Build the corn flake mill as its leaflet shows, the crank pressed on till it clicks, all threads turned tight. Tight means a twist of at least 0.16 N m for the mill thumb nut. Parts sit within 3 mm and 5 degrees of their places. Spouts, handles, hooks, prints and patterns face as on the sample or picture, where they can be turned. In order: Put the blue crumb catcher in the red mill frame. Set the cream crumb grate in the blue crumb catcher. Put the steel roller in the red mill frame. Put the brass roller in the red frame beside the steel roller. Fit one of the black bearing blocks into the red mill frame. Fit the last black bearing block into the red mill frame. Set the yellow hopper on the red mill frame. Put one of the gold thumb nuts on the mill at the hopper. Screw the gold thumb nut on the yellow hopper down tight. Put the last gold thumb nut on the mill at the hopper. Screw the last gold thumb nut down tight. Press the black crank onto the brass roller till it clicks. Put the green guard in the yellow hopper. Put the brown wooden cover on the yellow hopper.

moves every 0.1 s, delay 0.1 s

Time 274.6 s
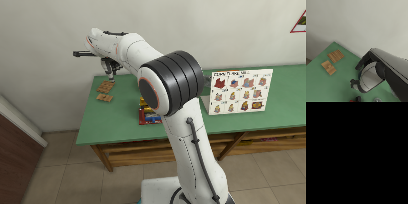C548 R441632418501600500499500600025t521534676i522599678m509562605r486557594l469555585e509550305 E495548

R464526515
R469533514501501501500
R474539511
R477543510
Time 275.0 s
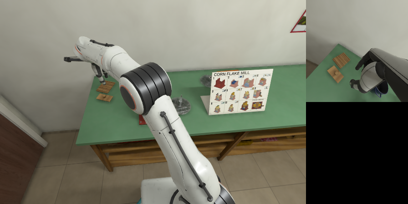C548 R428644424501600499500501600025t521534676i522599678m509562605r486557594l469555585e500560312 E495548

R481546509501500502500
R483546507
R486543506
R489536505
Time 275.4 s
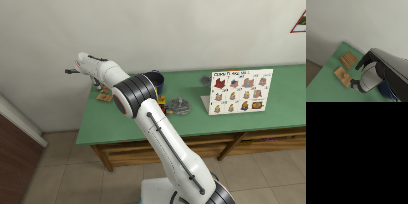C548 R419664427500600499500501600025t521534676i522599678m509562605r486557594l469555585e492573319 E495548

R494524503
R497514501
R499505501
hold
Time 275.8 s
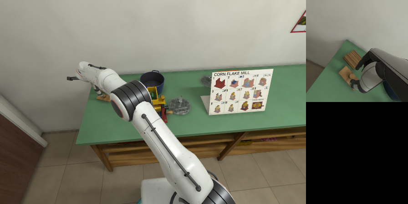C548 R416675429500600500500500600025t521534676i522599678m509562605r486557594l469555585e488582322 E495548

R502499499500501500500
R502499499
hold
hold
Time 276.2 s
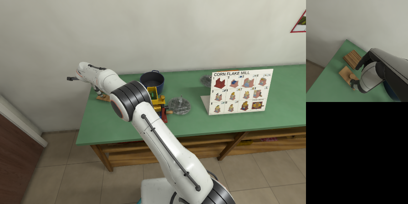C548 R416675429500600500501500600025t521534676i522599678m509562605r486557594l469555585e488582322 E495548

hold
hold
R501498499
hold
R501498499
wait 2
R502500499
R502502500
R502506500
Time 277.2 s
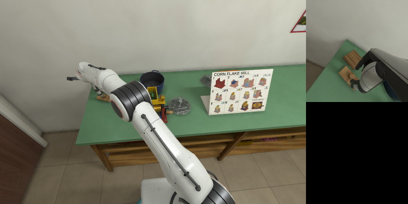C548 R416675429500600500501500600025t521534676i522599678m509562605r486557594l469555585e488582322 E495548

R501510500
R501512500501500500500
R501512500
R501512499
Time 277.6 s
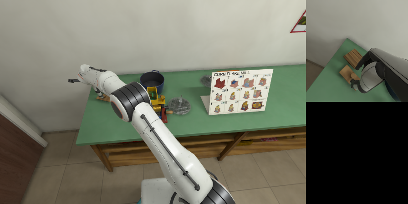C548 R416679430500600500501500600025t521534676i522599678m509562605r486557594l469555585e488584323 E495548

R501511499t500503500i500496500
R501506499t500508500i500491500
R501502499t500512500i500487500
R501500499t500511500i501487500
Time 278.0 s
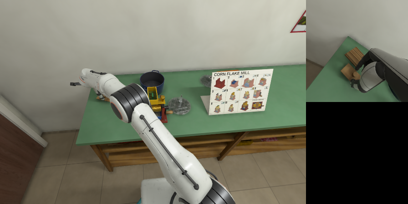C548 R416684430500600500501500600020t521537676i522595678m509562605r486557594l469555585e487586324 E495548

Rt500510500i500493500
Rt500498500i500498499
Rt501503498i501493497m500500499r500500498l501500499
Rt501509496i502487495m500500495r500500496l501501496
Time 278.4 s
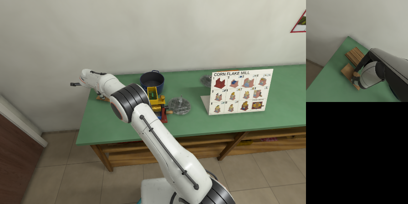C548 R416684430500600500501500600007t521545677i522585678m509562605r486557594l469555585e487586324 E495548

Rt501516495i502485495r500500496
Ri502487496m500500495r500500496l501501496
Rm500500496r500500496l501501496
Rt502514496m500500496r500500496
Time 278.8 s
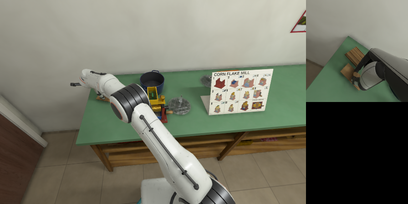C548 R416685430500600500501500600005t521546676i522583677m509562600r486557590l470556581e487586324 E495548

Rm500500496r500501496l500501497
Rm500500496r500501496l500501497
Rm500500496r499501496l500501497
Rm500500496r499501496l500501497
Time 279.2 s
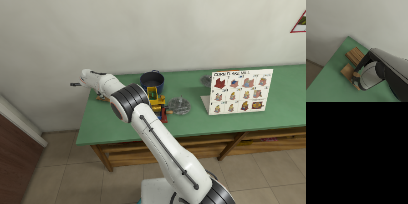C548 R416685430500600500501500600005t521546676i522583678m509562595r486558584l470558576e487586324 E495548

Rm500500496l500501497
Rm500501496r500502498l500501498
R501496499
R501492499
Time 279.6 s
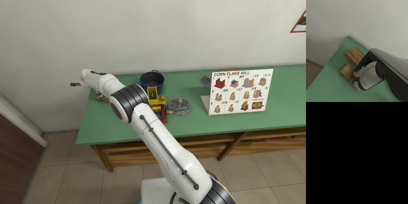C548 R416685430500600500501500600006t521546676i522583678m509563590r486559580l469559573e487586324 E495548

R502484499r499502499
R503477499
R505467497500502501500
R508461495500503500500
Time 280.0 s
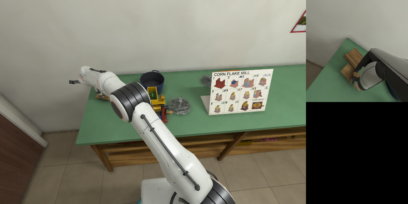C548 R416679430500600501501499600006t521546676i522583678m509564589r485561579l469560572e488583323 E495548

R512453494500504500500
R515449493499506500500
R519446492499507500500
R521446491499508499500
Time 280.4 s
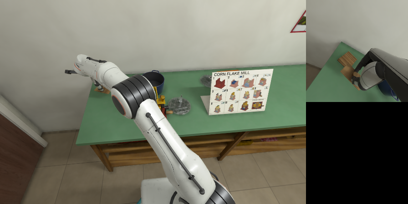C548 R421660427499600501507499600006t521546676i522583678m509564589r485561579l469560572e492573318 E495548

R524448489500509499500
R526451488500510499500
R531457485499512499500
R536464484499514499500
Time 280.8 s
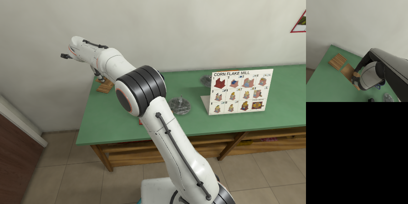C548 R430638424499600502521499598006t521546676i522583678m509564589r485561579l469560572e498562312 E495548

R542473481499517499500
R545483480499518499500
R548492479499519499500
R549496479498519499500
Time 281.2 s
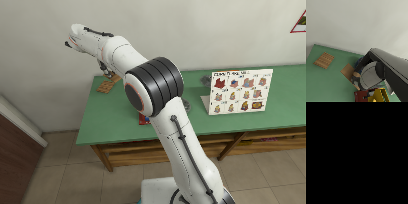C548 R447626416498600502543499590006t521546676i522583678m509564589r485561579l469560572e506552305 E495548

R550499478498520499500
R549500478499520499500
R550502478499520499500
R550502478499519499500
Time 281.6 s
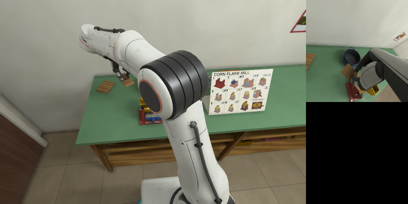C548 R471626406498600502570500572006t521546676i522583678m509564589r485561579l469560572e516543297 E495548

R550504478499520498500
R549504478499520498500
R546503480498518499500
R542502482498517499500
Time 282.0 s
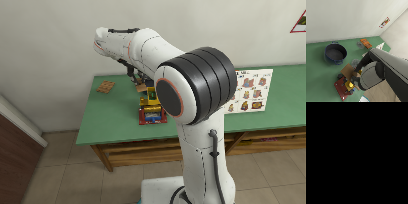C548 R489627399498600502586501552006t521546676i522583678m509564589r485561579l469560572e522540293 E495548

R533504486499513499500
R522507490499509499500
R511507494
R504507498
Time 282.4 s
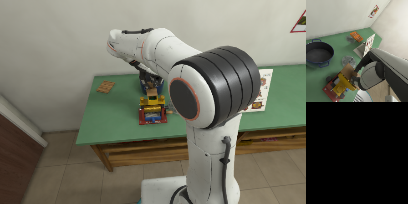C548 R503629393498600501594501534006t521546676i522583678m509564589r485561579l469560572e526538290 E495548

R502504499
R501501499500501499500
hold
hold
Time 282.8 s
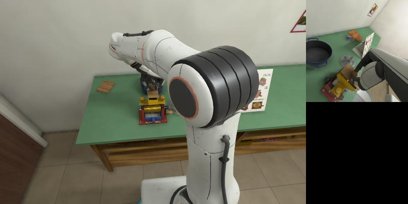C548 R504631393499600501594501533006t521546676i522583678m509564589r485561579l469560572e525539290 E495548

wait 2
R501500499
R501501499500499500500
R501501499
R501501499
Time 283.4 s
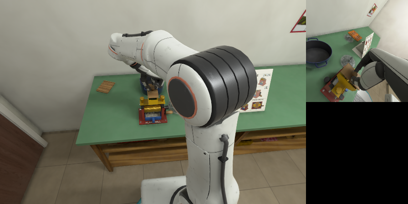C548 R504632393499600501594500533006t521546676i522583678m509564589r485561579l469560572e525539291 E495548

R501503499
R501504499
R501505499
R501505499
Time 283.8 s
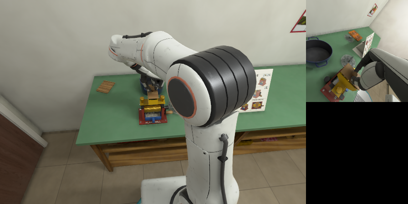C548 R504633393499600501594500533006t521546676i522583678m509564589r485561579l469560572e525539291 E495548

R501505499
R501504499
R501503499
hold
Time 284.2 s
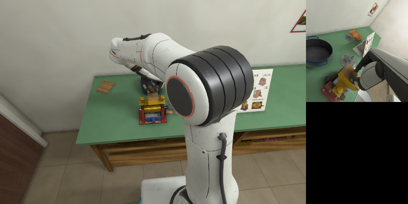C548 R504636393499600501594500533006t521546676i522583678m509564589r485561579l469560572e525539292 E495548

hold
Rt502511497i501490497
R501498499t501504499i501497499
Rt500499500i500501500
R501497499t500499500i500501500
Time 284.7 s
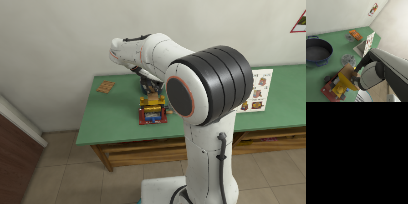C548 R504636392499600501594500533006t522546676i522583678m509564589r485561579l469560572e525539292 E495548

Rt500498500i500501500
Rt500498500i499502500
Rt500494500i499508500m500499502r500499502l500499502
Rt500492500i499511500m500500503
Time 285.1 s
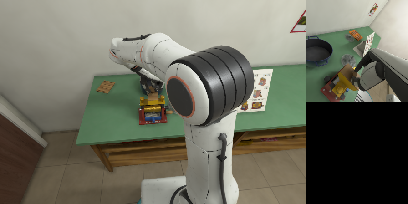C548 R503635392499600501594500533010t521543676i522585678m509564589r485561579l469560572e525539291 E495548

Rt500494500m500499510r500497508l501497507
Rt500497501m500499506r500498506l502496506
Rm499499510l501498507
R501497500m499500508r500500503l501499505
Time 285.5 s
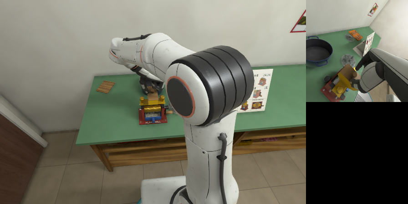C548 R503635392499600501594500533022t521536676i522597678m509562597r486558586l469556578e525539291 E495548

R501494500r500500503l500501504
R501486499r500500503l501500503
R501478497t500498500i499502500r500500503
R503469492t500492500i499508500m500500501r500500503
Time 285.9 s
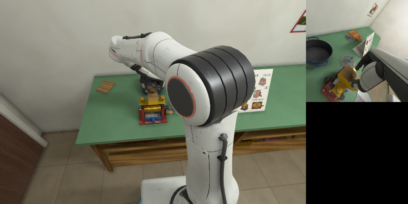C548 R504633393499600501594500533022t521536677i522597678m509562604r486558590l469556584e525539291 E495548

R504464487t500490500i500509500
R506464482i500507500r500499502
R506468480
R505477484
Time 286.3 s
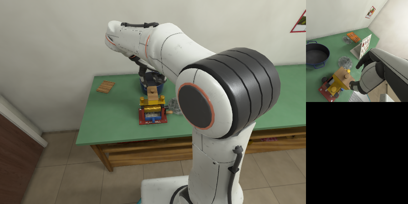C548 R505617387499600501594500533037t521526677i521606678m509562605r486557594l470555585e530536282 E495548

R504486489
hold
R501498498
hold
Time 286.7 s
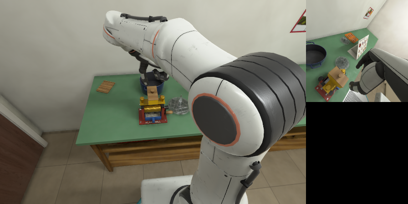C548 R506611383499600501594500533037t521526677i521607678m509562605r486557594l470555585e531535279 E495548

hold
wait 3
R501500500
hold
hold
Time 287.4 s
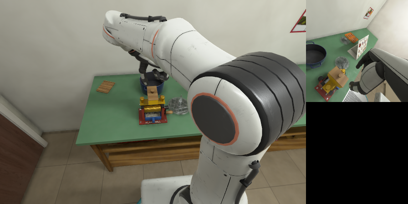C548 R506611383499600501594500533037t521526677i521607678m509562605r486557594l470555585e531535280 E495548

hold
hold
hold
hold
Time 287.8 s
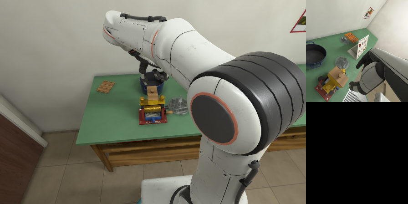C548 R506611383499600501594500533037t521526677i521607678m509562605r486557594l470555585e531535280 E495548

hold
hold
hold
hold
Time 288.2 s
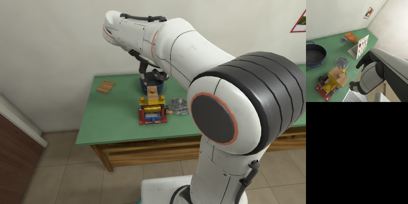C548 R506611383499600501594500533037t521526677i521607678m509562605r486557594l470555585e531535280 E495548

done
